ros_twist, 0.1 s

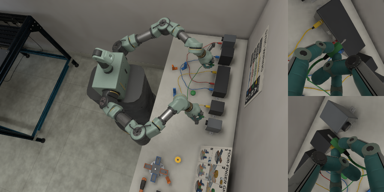R 649 -226 246, 54 -5 -84, -83 8 -55, 20, tips 0 28 102, 12 6 146, -11 6 147. L 702 144 246, 51 5 -86, 85 -20 49, 20, tips 0 -28 102, 11 -6 147, -12 -5 147. Base. Camera 558 -559 1437, -23 34 -91, 97 14 -19

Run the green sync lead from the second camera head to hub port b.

right_twist: {linear: {x: 0.008, y: -0.005, z: -0.238}, angular: {x: 0.00, y: 0.00, z: 0.00}}
right_gripper: {position: 0.005}
right_thumb: {thumb_x: 0.000, thumb_y: 0.000, thumb_z: 0.000}
right_index: {index_x: 0.000, index_y: 0.000, index_z: 0.000}
right_middle: {middle_x: 0.000, middle_y: 0.000, middle_z: 0.000}
left_twist: {linear: {x: 0.006, y: 0.005, z: -0.235}, angular: {x: 0.00, y: 0.00, z: 0.00}}
left_gripper: {position: 0.005}
left_thumb: {thumb_x: 0.000, thumb_y: 0.000, thumb_z: 0.000}
left_index: {index_x: 0.000, index_y: 0.000, index_z: 0.000}
left_middle: {middle_x: 0.000, middle_y: 0.000, middle_z: 0.000}
cmd_vel: {linear: {x: 0.000, y: 0.000}, angular: {z: 0.00}}
